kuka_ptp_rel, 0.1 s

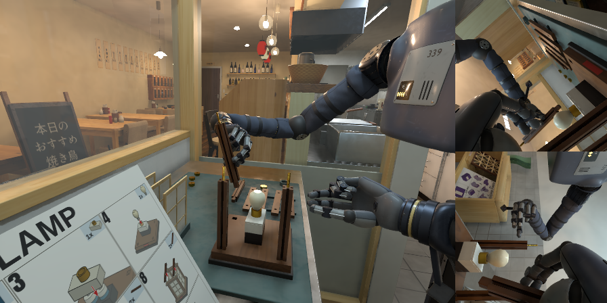R joints 38 34 -35 80 123 -88 -137, 497 -94 199, 24 83 -51, -84 44 33, 15, tips 15 32 124, 24 61 126, 7 62 125, -10 43 56, -22 42 51. L joints 46 62 -121 136 -85 -50 24, 328 92 173, 98 -20 -4, 20 98 7, 36, tips 15 -22 125, 24 -72 126, 6 -72 125, -10 -40 66, -21 -39 60. Torso joints 765. Base. Camera 482 520 380, 4 -97 -24, -100 -5 2

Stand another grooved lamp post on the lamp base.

R: PTP_REL {A1 0.31, A2 -0.80, A3 -0.85, A4 -1.07, A5 -1.53, A6 -1.57, A7 -4.21}
R: GRIP(0.0)
R: SET_thumb({thumb_x -0.2, thumb_y 2.1, thumb_z -0.9})
L: GRIP(35.6)
